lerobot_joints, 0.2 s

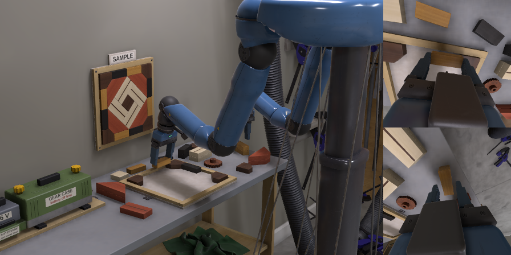R joints 11 11 101 0 -113 12, 483 -294 69, -1 0 -100, -39 -92 0, 42. L joints -14 19 87 -3 -96 14, 580 106 63, 19 0 -98, 1 -100 0, 77. Torso joints 752. Base. Camera -868 1646 852, 61 -73 -30, -76 -64 0
{"right_j1.pos": 11.0, "right_j2.pos": 10.8, "right_j3.pos": 101.5, "right_j4.pos": -0.1, "right_j5.pos": -112.6, "right_j6.pos": 12.0, "right_grip.pos": 45, "left_j1.pos": -13.7, "left_j2.pos": 19.5, "left_j3.pos": 87.3, "left_j4.pos": -2.9, "left_j5.pos": -96.1, "left_j6.pos": 13.6, "left_grip.pos": 81, "t1.pos": 751.7, "forward.pos": 0.0, "left.pos": 0.0, "turn_left.pos": 0.0}

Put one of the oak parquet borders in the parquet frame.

{"right_j1.pos": 10.7, "right_j2.pos": 10.0, "right_j3.pos": 100.0, "right_j4.pos": -0.4, "right_j5.pos": -110.2, "right_j6.pos": 12.2, "right_grip.pos": 45, "left_j1.pos": -13.5, "left_j2.pos": 18.6, "left_j3.pos": 88.3, "left_j4.pos": -2.5, "left_j5.pos": -95.8, "left_j6.pos": 13.4, "left_grip.pos": 71, "t1.pos": 751.7, "forward.pos": 0.0, "left.pos": 0.1, "turn_left.pos": 0.0}
